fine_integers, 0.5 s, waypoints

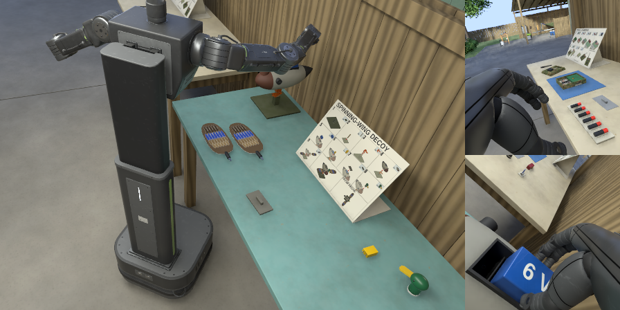R 663 -365 1056, 2 0 -100, 72 69 1, 39, tips 12 12 104, 20 63 106, 5 63 105, -9 36 47, -18 35 42. L 545 428 1086, 57 -22 -79, -66 -69 -29, 50, tips 12 -7 104, 20 -70 105, 6 -70 105, -8 -34 55, -18 -33 50. Base. Camera -979 -628 1888, 71 22 -67, 36 -93 8
66305,-36545,105641,12233,28723,106,3860,1214,1151,10441,1984,6263,10553,485,6279,10539,-856,3572,4703,-1836,3514,4245,54546,42768,108626,-26640,12204,-10044,5014,1231,-749,10402,1993,-7007,10518,573,-7040,10549,-830,-3399,5528,-1792,-3312,4990,0,0,0

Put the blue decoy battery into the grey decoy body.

66263,-36465,104294,12242,28712,89,2398,1401,3359,10038,1880,5121,10329,452,5266,10235,-887,3504,4782,-1805,3516,4232,54517,42777,108639,-26620,12204,-10046,5007,1236,-753,10403,1948,-7024,10490,576,-7036,10552,-833,-3424,5553,-1773,-3314,4998,-10,6,2
